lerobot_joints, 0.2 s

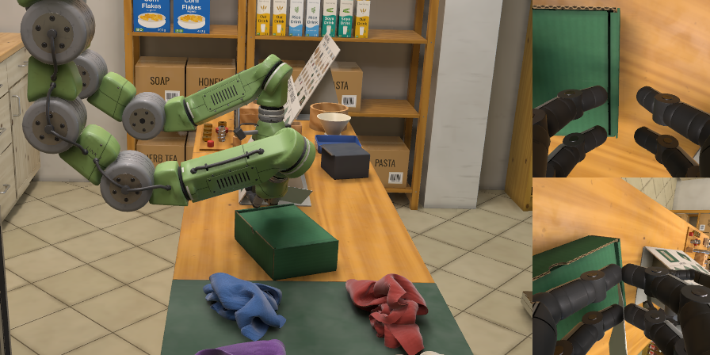R joints 12 -5 42 71 115 -145 -25, 484 -80 1006, -3 81 -59, -2 59 81, 0, tips 19 -6 146, 18 7 146, -18 8 146, -18 -5 146. L joints -16 17 28 71 111 159 45, 547 60 976, 0 0 -100, -14 99 0, 22, tips 19 19 147, 18 -19 146, -18 -19 147, -18 19 147. Torso joints 789. Base. Camera 72 -1640 1592, 25 91 -33, 97 -25 3
{"right_j1.pos": 11.7, "right_j2.pos": -4.9, "right_j3.pos": 41.7, "right_j4.pos": 71.3, "right_j5.pos": 115.2, "right_j6.pos": -144.9, "right_j7.pos": -25.1, "right_grip.pos": 0, "right_thumb_x.pos": 18.7, "right_thumb_y.pos": -5.8, "right_thumb_z.pos": 145.7, "right_index_x.pos": 18.4, "right_index_y.pos": 7.3, "right_index_z.pos": 145.9, "right_middle_x.pos": -18.4, "right_middle_y.pos": 8.3, "right_middle_z.pos": 146.4, "right_ring_x.pos": -18.4, "right_ring_y.pos": -4.8, "right_ring_z.pos": 146.0, "left_j1.pos": -16.3, "left_j2.pos": 17.3, "left_j3.pos": 28.2, "left_j4.pos": 71.4, "left_j5.pos": 110.6, "left_j6.pos": 158.9, "left_j7.pos": 44.5, "left_grip.pos": 17, "left_thumb_x.pos": 18.7, "left_thumb_y.pos": 19.0, "left_thumb_z.pos": 146.7, "left_index_x.pos": 18.4, "left_index_y.pos": -18.8, "left_index_z.pos": 146.4, "left_middle_x.pos": -18.4, "left_middle_y.pos": -19.3, "left_middle_z.pos": 146.7, "left_ring_x.pos": -18.4, "left_ring_y.pos": 19.2, "left_ring_z.pos": 146.5, "t1.pos": 789.3, "forward.pos": 0.0, "left.pos": 0.0, "turn_left.pos": 0.0}

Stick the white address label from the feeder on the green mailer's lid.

{"right_j1.pos": 11.6, "right_j2.pos": -4.2, "right_j3.pos": 40.2, "right_j4.pos": 71.1, "right_j5.pos": 113.9, "right_j6.pos": -143.6, "right_j7.pos": -26.8, "right_grip.pos": 0, "right_thumb_x.pos": 18.7, "right_thumb_y.pos": -3.6, "right_thumb_z.pos": 145.1, "right_index_x.pos": 18.4, "right_index_y.pos": 3.4, "right_index_z.pos": 144.6, "right_middle_x.pos": -18.4, "right_middle_y.pos": 4.7, "right_middle_z.pos": 145.0, "right_ring_x.pos": -18.4, "right_ring_y.pos": -1.0, "right_ring_z.pos": 144.8, "left_j1.pos": -16.3, "left_j2.pos": 17.4, "left_j3.pos": 28.2, "left_j4.pos": 71.4, "left_j5.pos": 110.7, "left_j6.pos": 158.9, "left_j7.pos": 44.6, "left_grip.pos": 18, "left_thumb_x.pos": 18.6, "left_thumb_y.pos": 19.7, "left_thumb_z.pos": 146.3, "left_index_x.pos": 18.4, "left_index_y.pos": -19.6, "left_index_z.pos": 146.4, "left_middle_x.pos": -18.4, "left_middle_y.pos": -18.9, "left_middle_z.pos": 146.1, "left_ring_x.pos": -18.4, "left_ring_y.pos": 19.3, "left_ring_z.pos": 146.0, "t1.pos": 789.3, "forward.pos": 0.0, "left.pos": 0.0, "turn_left.pos": 0.0}
